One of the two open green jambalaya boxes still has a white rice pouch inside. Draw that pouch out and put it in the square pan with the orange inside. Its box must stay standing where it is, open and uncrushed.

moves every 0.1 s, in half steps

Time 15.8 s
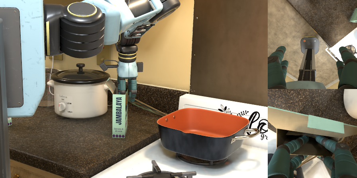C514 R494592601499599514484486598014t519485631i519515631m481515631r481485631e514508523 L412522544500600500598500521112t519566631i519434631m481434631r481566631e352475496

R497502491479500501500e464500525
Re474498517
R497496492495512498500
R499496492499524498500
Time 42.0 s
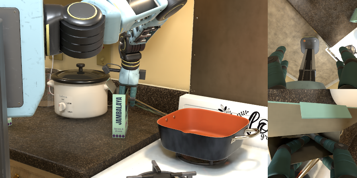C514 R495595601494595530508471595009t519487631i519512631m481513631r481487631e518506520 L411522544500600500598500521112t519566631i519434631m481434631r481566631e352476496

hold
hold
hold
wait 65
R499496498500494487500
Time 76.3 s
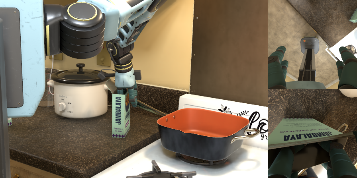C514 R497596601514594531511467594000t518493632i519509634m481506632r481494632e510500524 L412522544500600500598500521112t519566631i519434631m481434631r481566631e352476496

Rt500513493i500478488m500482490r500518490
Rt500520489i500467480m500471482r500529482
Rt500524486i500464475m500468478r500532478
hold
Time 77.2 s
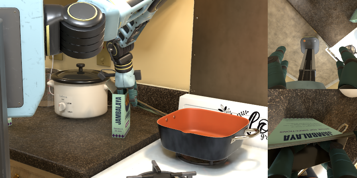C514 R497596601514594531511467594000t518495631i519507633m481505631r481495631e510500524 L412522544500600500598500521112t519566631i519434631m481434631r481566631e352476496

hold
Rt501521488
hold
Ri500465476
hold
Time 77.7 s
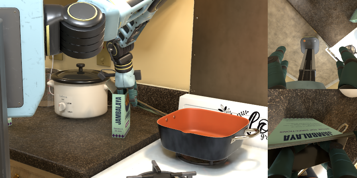C514 R497596601514594531511467594000t518496630i519506632m481505631r481495631e510500524 L412522544500600500598500521112t519566631i519434631m481434631r481566631e352476496

hold
R499494496
R499488496
R497478497
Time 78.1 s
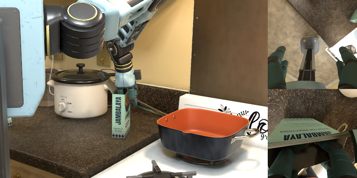C514 R497596601514594531511467594000t518497630i519507633m481505631r481495631e510500524 L412522544500600500598500521112t519566631i519434631m481434631r481566631e352476496

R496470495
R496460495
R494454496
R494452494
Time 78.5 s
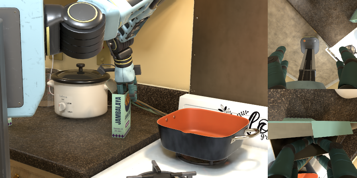C514 R497591601514594531511467594000t518497630i519507633m481505631r481495631e511498522 L412522544500600500598500521112t519566631i519434631m481434631r481566631e352476496

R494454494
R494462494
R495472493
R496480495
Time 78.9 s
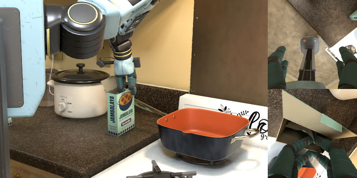C514 R496585600514594531511467594000t518497630i519507633m481505631r481495631e512496520 L412522544500600500598500521112t519566631i519434631m481434631r481566631e352476496

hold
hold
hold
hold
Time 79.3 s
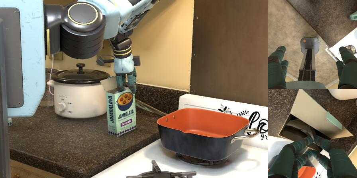C514 R496585600514594531511467594000t518497630i519507633m481505631r481495631e512495520 L412522544500600500598500521112t519566631i519434631m481434631r481566631e352476496

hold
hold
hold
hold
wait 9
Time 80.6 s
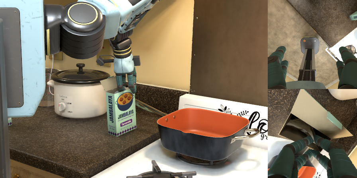C514 R496584600514594531511467594000t518497630i519507633m481505631r481495631e512495520 L412522544500600500598500521112t519566631i519434631m481434631r481566631e352476496

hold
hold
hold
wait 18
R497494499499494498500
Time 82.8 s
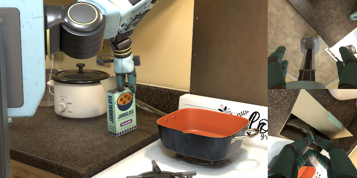C514 R496584600514594531511467594000t519497630i519507633m481505631r481495631e512495520 L412522544500600500598500521112t519566631i519434631m481434631r481566631e352476496

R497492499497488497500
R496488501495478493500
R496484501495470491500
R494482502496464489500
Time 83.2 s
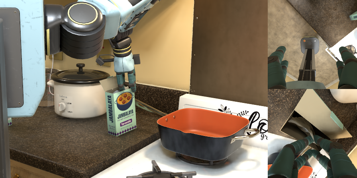C514 R496583600514594531501469595000t519497630i519507633m481505631r481495631e512495520 L412522544500600500598500521112t519566631i519434631m481434631r481566631e352476496

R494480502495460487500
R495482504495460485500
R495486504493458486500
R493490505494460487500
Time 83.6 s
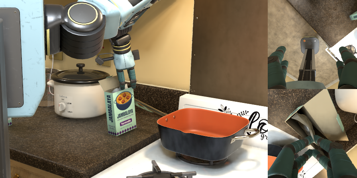C514 R495581601514594531479472594000t519497630i519507633m481505631r481495631e512495520 L412522544500600500598500521112t519566631i519434631m481434631r481566631e352476496

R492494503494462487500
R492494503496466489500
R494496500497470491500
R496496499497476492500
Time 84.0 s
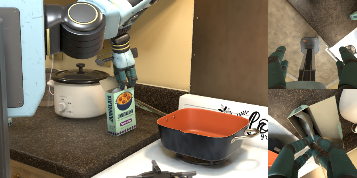C514 R494581602514594531459477588000t519497630i519507633m481505631r481495631e512495520 L412522544500600500598500521112t519566631i519434631m481434631r481566631e352476496

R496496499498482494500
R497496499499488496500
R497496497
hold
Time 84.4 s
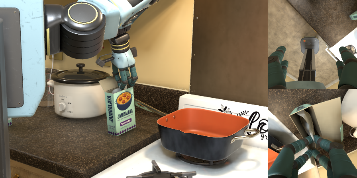C514 R494581603514594531452479585000t519497630i519507633m481505631r481495631e512496521 L412522544500600500598500521112t519566631i519434631m481434631r481566631e352476496

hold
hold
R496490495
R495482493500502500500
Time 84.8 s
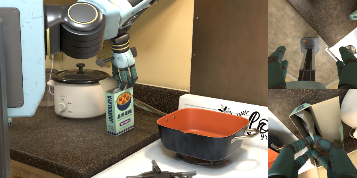C514 R494581603514594531451479585000t519497630i519507633m481505631r481495631e512496521 L412522544500600500598500521112t519566631i519434631m481434631r481566631e352476496

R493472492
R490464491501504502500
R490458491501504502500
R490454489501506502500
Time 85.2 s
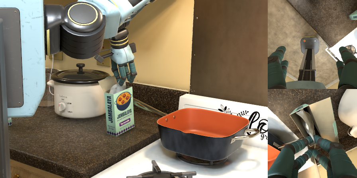C514 R493576602514594531453479586000t519497630i519507633m481505631r481495631e512494519 L412522544500600500598500521112t519566631i519434631m481434631r481566631e352476496

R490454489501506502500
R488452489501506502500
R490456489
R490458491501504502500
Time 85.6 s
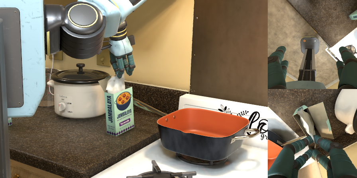C514 R492570601514594531456478587000t519497630i519507633m481505631r481495631e512491517 L412522544500600500598500521112t519566631i519434631m481434631r481566631e352476496

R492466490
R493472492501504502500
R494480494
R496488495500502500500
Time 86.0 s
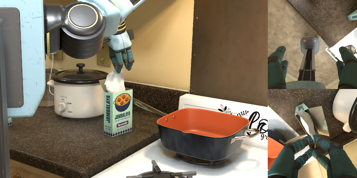C514 R491566600514594531457478588000t519497630i519507633m481505631r481495631e513490516 L412522544500600500598500521112t519566631i519434631m481434631r481566631e352476496

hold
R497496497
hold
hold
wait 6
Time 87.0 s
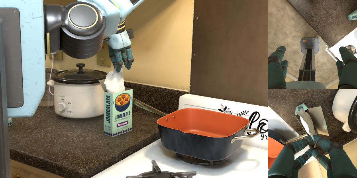C514 R491565600514594531457478588000t519497630i519507633m481505631r481495631e512489516 L412522544500600500598500521112t519566631i519434631m481434631r481566631e352476496

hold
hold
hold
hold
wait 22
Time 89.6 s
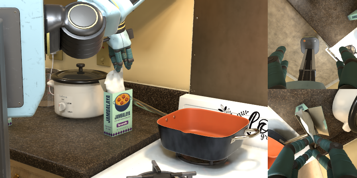C514 R491565600514594531457478588000t519497630i519507633m481505631r481495631e512489516 L412522544500600500598500521112t519566631i519434631m481434631r481566631e352476496

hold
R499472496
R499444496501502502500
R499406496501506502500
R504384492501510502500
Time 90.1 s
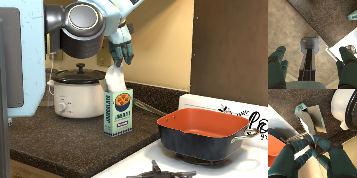C514 R491559600514594531458477588000t519497630i519507633m481505631r481495631e513488514 L412522544500600500598500521112t519566631i519434631m481434631r481566631e352476496

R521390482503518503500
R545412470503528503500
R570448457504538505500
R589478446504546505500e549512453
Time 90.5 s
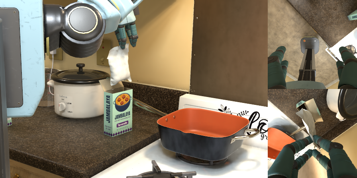C514 R496545597516594531470475592000t519498630i519507633m481505631r481495631e515484509 L411522544500600500598500521112t519566631i519434631m481434631r481566631e352476496

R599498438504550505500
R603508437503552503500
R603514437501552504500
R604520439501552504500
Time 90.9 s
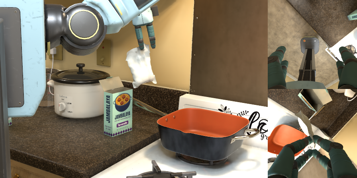C514 R513545588521594528496473596000t519498630i519507633m481505631r481495631e525488500 L412522544500600500598500521112t519566631i519434631m481434631r481566631e352475496

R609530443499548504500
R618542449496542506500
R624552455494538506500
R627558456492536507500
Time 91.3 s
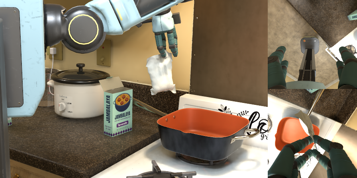C514 R530551581523595521520474595000t519498630i519507633m481505631r481495631e532495493 L412522544500600500598500521112t519566631i519434631m481434631r481566631e352475496

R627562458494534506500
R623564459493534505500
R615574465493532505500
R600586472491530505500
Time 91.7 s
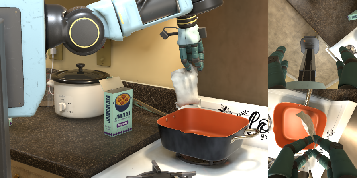C514 R550561576522597514537479590000t519498630i519507633m481505631r481495631e535502491 L412522544500600500598500521112t519566631i519434631m481434631r481566631e352475496

R573608483492526507500
R549626494493522509500
R528636495494518508500
R515640488494516508500
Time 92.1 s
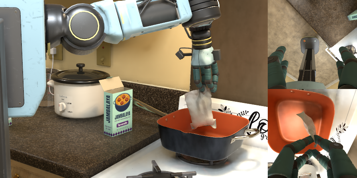C514 R559579574519598506549485586000t519498629i519507633m481505631r481495631e535509497 L412522544500600500598500521112t519566631i519434631m481434631r481566631e352475496

R503628461494514508500
R494612432495510510500
R486594416495506510500e525548451 Le504502501
R480578418497504510500
